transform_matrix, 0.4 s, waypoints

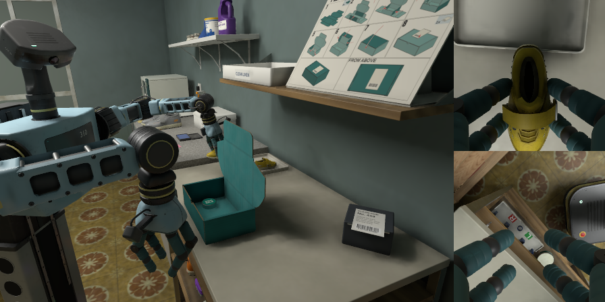R 465 -273 1041, 0 0 -100, -99 17 0, 25, tips 19 -21 131, 19 21 131, -19 21 131, -19 -21 131. L 438 483 999, 21 13 -97, 51 -86 0, 26, tips 19 22 130, 19 -21 131, -19 -26 131, -19 26 131. Base. Camera 649 -687 1403, -14 94 -33, 99 14 -4
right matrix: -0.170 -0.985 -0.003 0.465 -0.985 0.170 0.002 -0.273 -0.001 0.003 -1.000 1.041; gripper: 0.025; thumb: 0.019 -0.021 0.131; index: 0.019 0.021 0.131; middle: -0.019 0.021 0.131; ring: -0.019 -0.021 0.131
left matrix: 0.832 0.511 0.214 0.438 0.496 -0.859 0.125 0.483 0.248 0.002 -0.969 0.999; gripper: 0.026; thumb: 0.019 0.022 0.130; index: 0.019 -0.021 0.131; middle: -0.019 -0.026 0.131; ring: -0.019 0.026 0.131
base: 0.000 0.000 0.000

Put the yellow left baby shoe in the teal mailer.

right matrix: -0.183 -0.983 0.004 0.465 -0.983 0.183 0.001 -0.273 -0.002 -0.003 -1.000 1.041; gripper: 0.026
left matrix: 0.823 0.524 0.217 0.357 0.507 -0.851 0.134 0.391 0.255 0.000 -0.967 1.014; gripper: 0.011; thumb: 0.019 0.014 0.128; index: 0.019 -0.008 0.126; middle: -0.019 -0.014 0.128; ring: -0.019 0.014 0.128
